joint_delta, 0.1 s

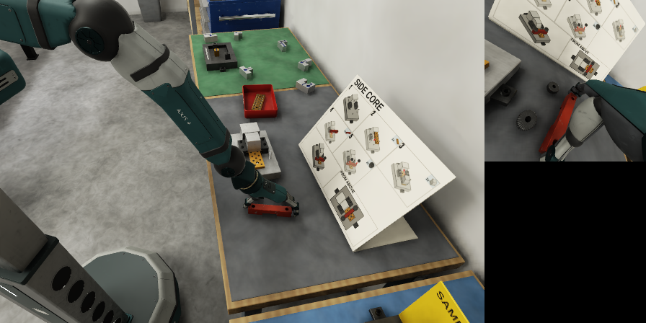R joints 78 91 62 -8 4, 211 -627 17, 4 3 -100, 15 -99 -3, 96, tips 15 -22 118, 21 117 117, 4 115 120. Torso joints 936. Base. Camera -272 -675 710, 67 18 -72, 26 -97 0

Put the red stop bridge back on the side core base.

R500494507499501500t501529507i499481505m500486503
